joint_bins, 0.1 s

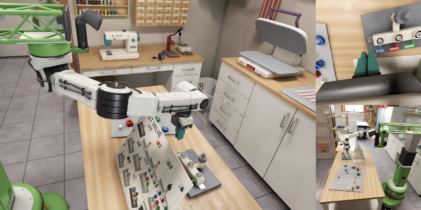R joints 64 99 -104 85 -80 77 9, 817 -185 139, 0 0 -100, 16 -99 0, 7. Torso joints 464. Base. Camera 466 -865 769, 28 80 -53, 95 -29 7

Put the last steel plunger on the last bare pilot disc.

129 127 128 115 129 130 114 0 128 128 128 128
